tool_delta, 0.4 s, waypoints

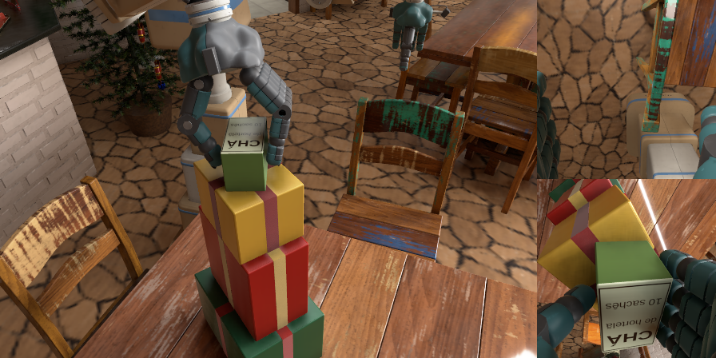R -52 357 540, 18 95 -24, 98 -19 0, 66, tips 0 -48 181, 43 44 184, 14 44 184, -14 44 184, -43 44 184. L 458 608 1465, 0 100 0, -31 0 -95, 156, tips 0 97 180, 43 -93 183, 14 -93 183, -14 -93 183, -43 -93 183. Camera 1636, -3 62 79, 100 5 0

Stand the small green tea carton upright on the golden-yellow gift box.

R502498499500500500503t500499500i500501500m500501500r500501500l500501500 L500500500
